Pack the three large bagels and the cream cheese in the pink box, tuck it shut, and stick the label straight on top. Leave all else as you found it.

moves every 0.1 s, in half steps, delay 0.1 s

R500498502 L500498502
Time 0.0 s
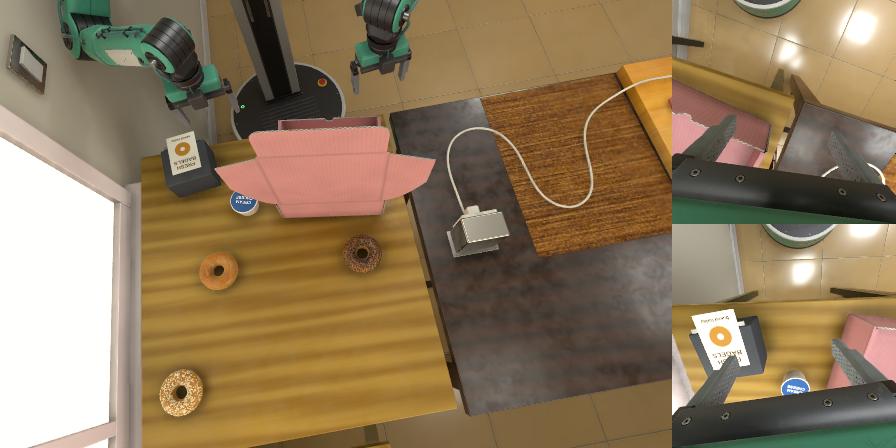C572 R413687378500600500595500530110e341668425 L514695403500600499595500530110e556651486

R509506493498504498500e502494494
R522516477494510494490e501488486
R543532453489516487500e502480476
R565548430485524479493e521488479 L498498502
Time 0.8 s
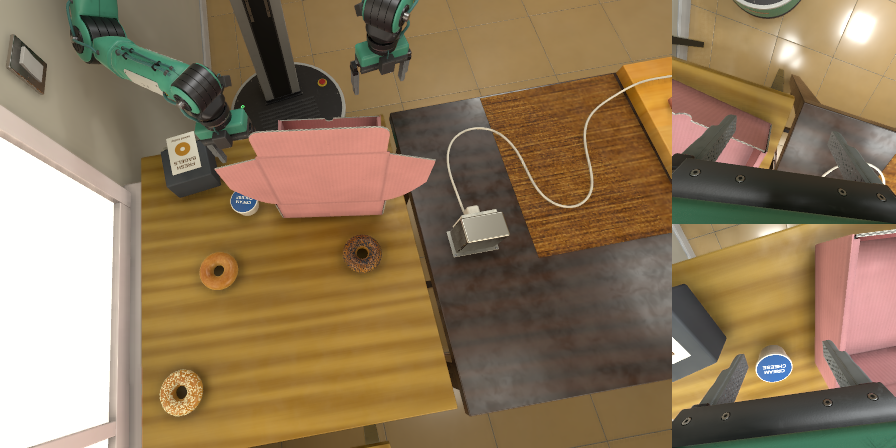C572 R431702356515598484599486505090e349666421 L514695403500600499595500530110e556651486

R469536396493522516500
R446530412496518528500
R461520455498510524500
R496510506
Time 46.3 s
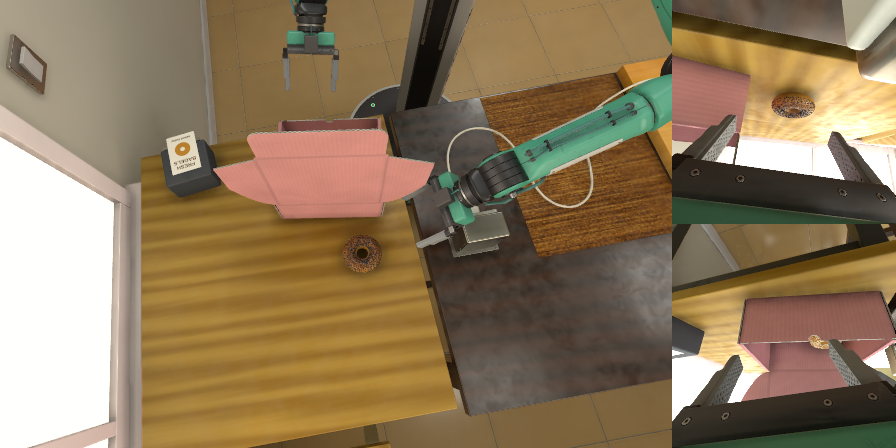C572 R472694401492573432599513503103e449677524 L527704310430570485515493401110e645637358

L411526454507526478500
L393526479509516483500
L400524497509508487500e364506491
L425518505507504490500
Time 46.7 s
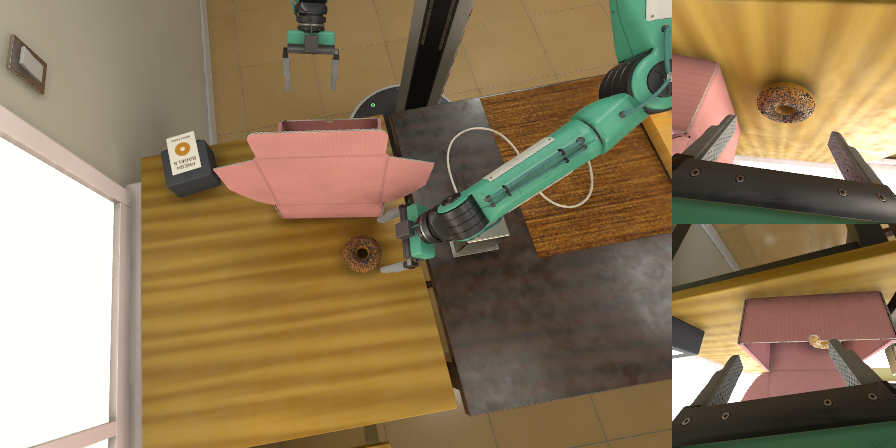C572 R472694401492573432599513503103e449677524 L509709303438578498501498400110e622639353

L460508505502500494500
L488502505
hold
L502500502500500500500
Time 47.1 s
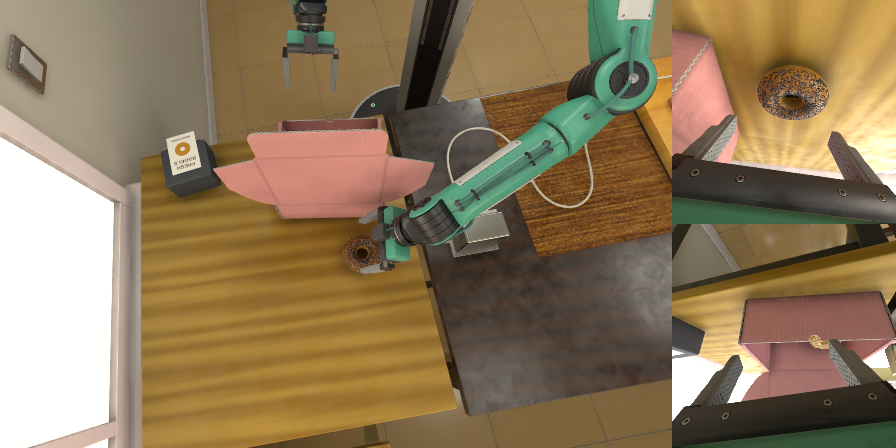C572 R472694401493573432599513503103e449677524 L502711303440580500500500400110e608639353

hold
L500498502
L510498499501500492500
L524500494500500478500
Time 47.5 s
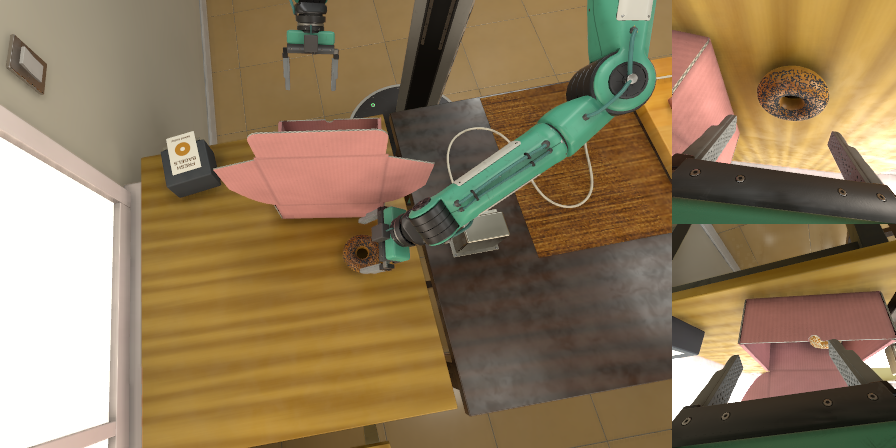C572 R472694401493573432599513503103e449677524 L502712303442582500500500400110e608638353

L525498492500498478500
L514498497
hold
hold
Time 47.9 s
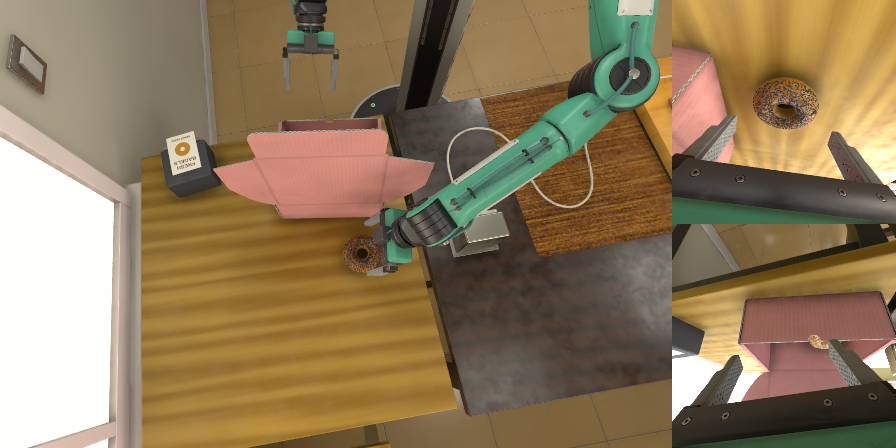C572 R472694401493573432599513503103e449677524 L505712302451587500501500400110e606635351

L502498502
L500508502500502504500
L498520502499504508500
L494538502499506514500
L490548501501506516500
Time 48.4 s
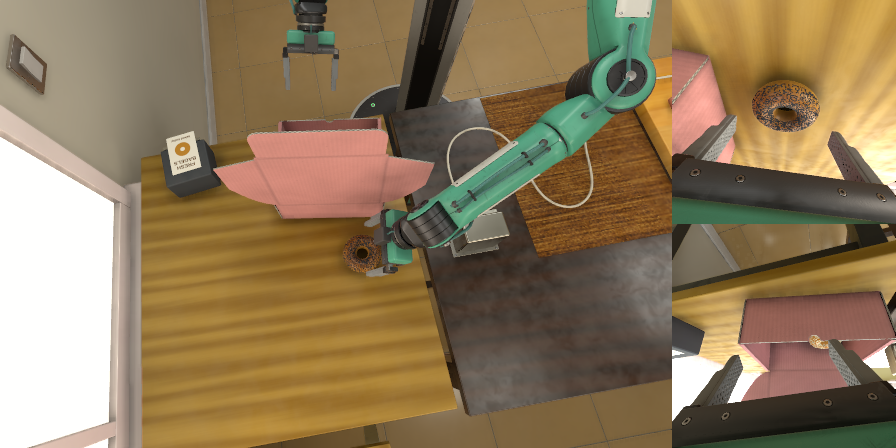C572 R472694401493573432599513503103e449677524 L505715301447585500499500400110e605640354

L484550505501504512500
L478540504500502506500
L480528505
L488514503
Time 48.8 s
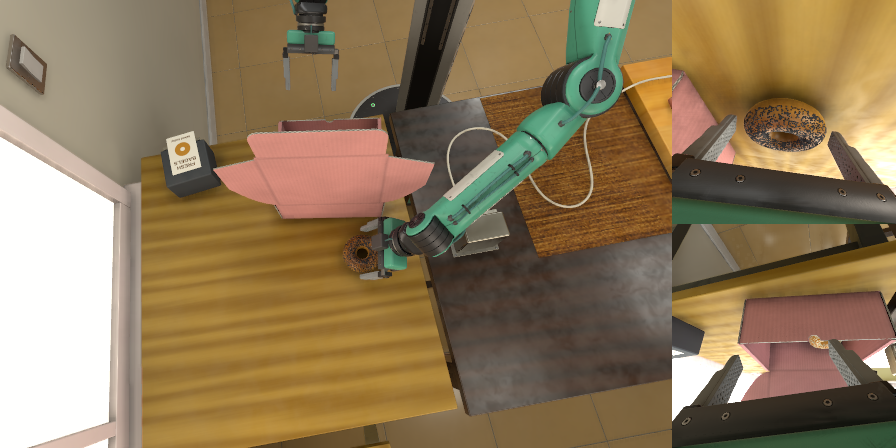C572 R472694401493573432599513503103e449677524 L500725302441581503496500400110e597646358

hold
L502500500500500500460
L502498500500500500460
L500498502500500500462
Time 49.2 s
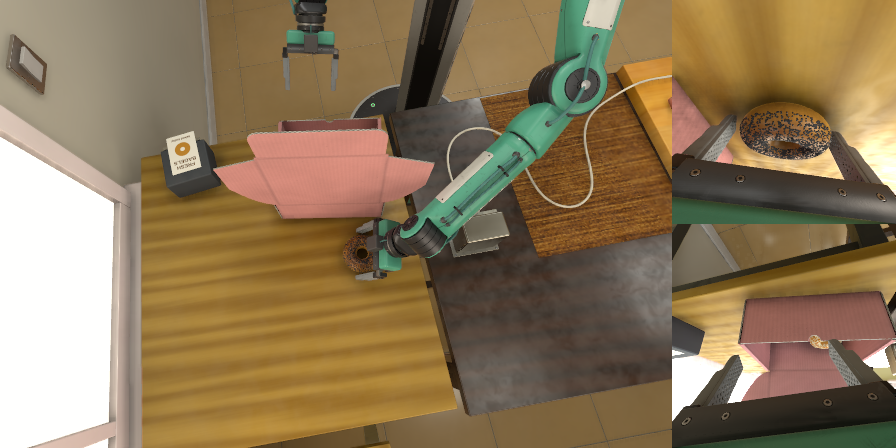C572 R472694401493573432599513503103e449677524 L499727302441581503496500400095e595647359

hold
L502498504498500502497
hold
L504498502500500500500
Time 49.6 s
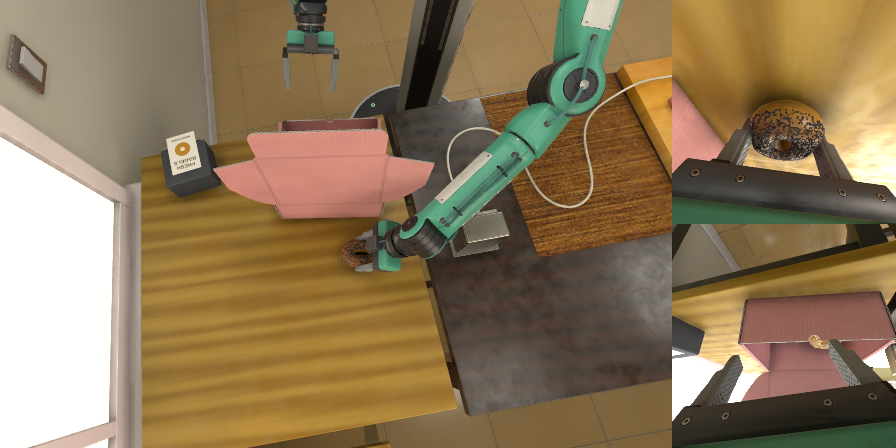C572 R472694401493573432599513503103e449677524 L499727302441581502496500400065e596647359

hold
hold
hold
L504482502500500500503
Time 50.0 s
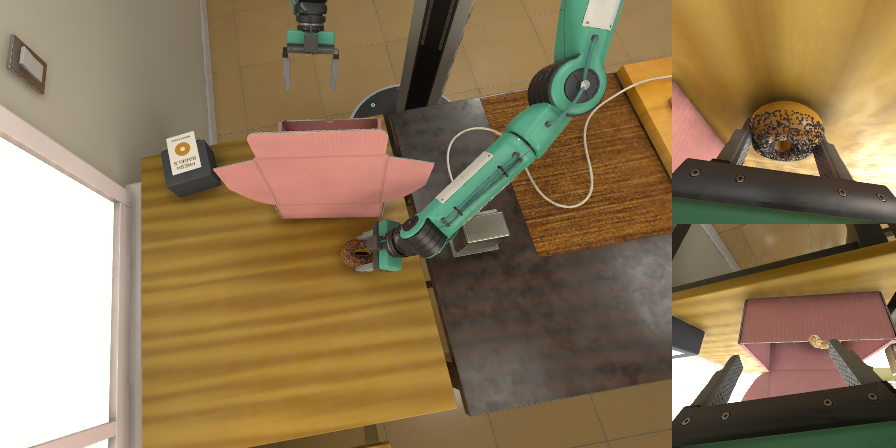C572 R472694401493573432599513503103e449677524 L499727302441581502496500400065e595647359

L506462502e519480483
L510438499e536466476
L512422501500500500497e542462473
L512430501e533468480
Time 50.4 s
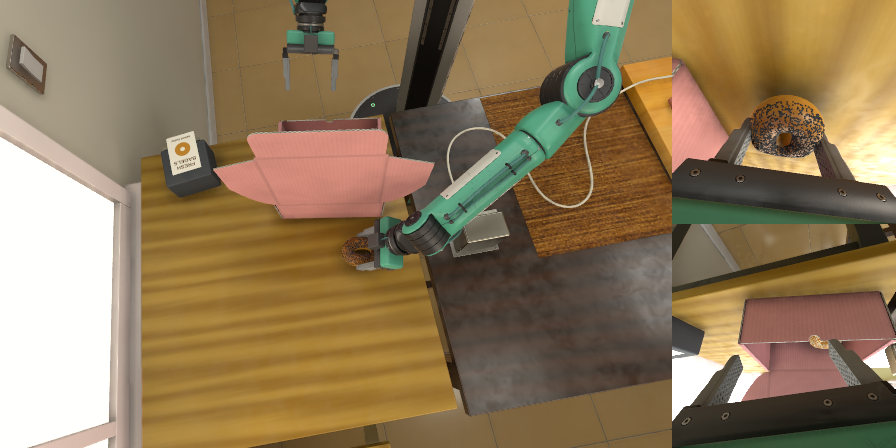C572 R472694401493573432599513503103e449677524 L500718301441581502496500400067e603641354

L508450503e519478487
L504476502
hold
hold
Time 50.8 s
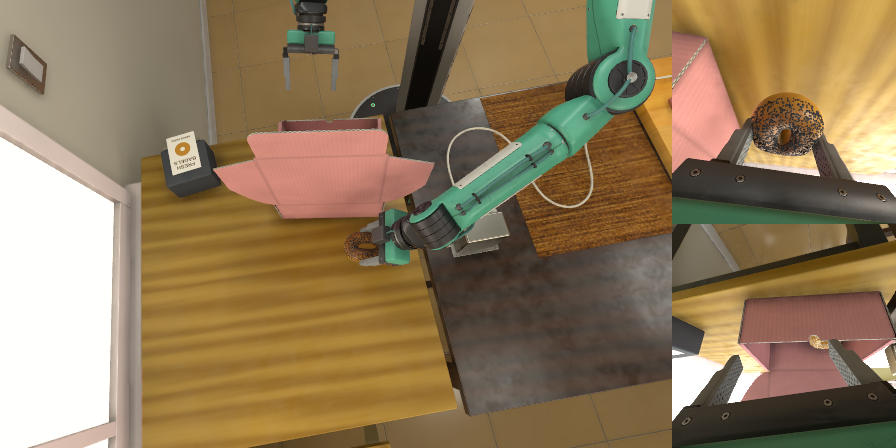C572 R472694401493573432599513503103e449677524 L501709302441581502496500400066e606638352

hold
L502498502500500500503
hold
L502496502500500502497
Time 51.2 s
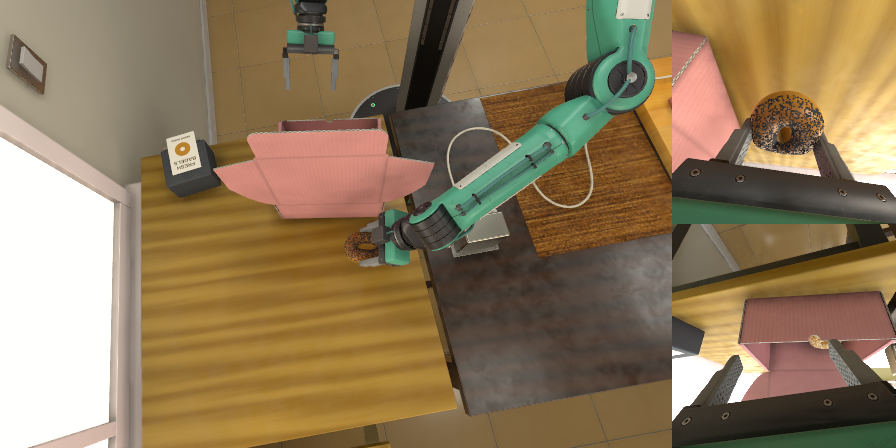C572 R472694401493573432599513503103e449677524 L501710301441581503496500400069e606638352

L504496502
L524492506500498498500
L545484509502494496500
L581472514504490496500
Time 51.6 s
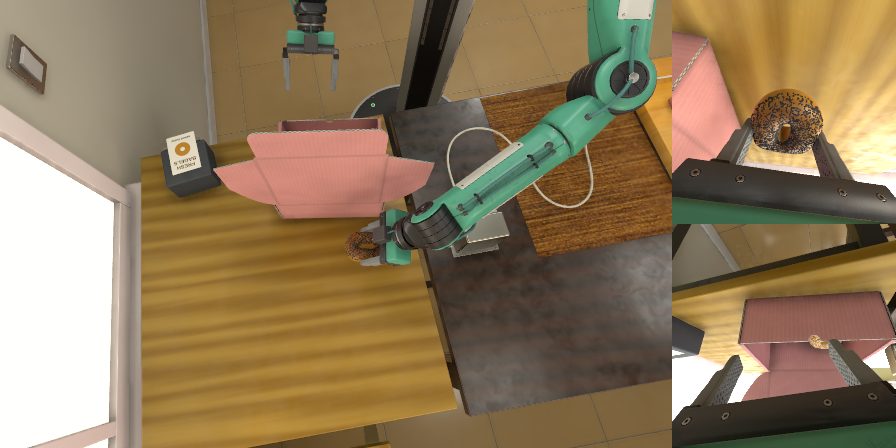C572 R472694401493573432599513503103e449677524 L503709302441581502496500400066e609638352

L611466520504486496500e617470496
L625462525504482496500e628462503
L622462530506482494500e620460510
L613462550507480492500
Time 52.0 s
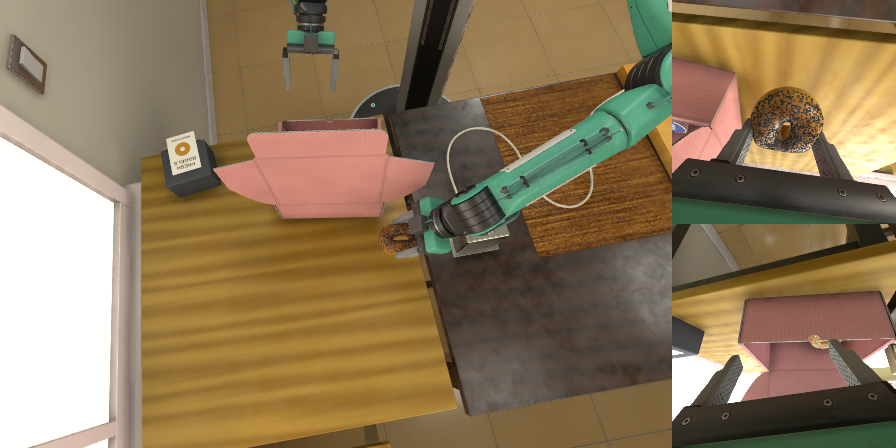C572 R472694401493573432599513503103e449677524 L527702306444583498509503400066e639629352

L593466573505478492500
L559476600502478494500
L520486618500480494500
L480494623498480494500
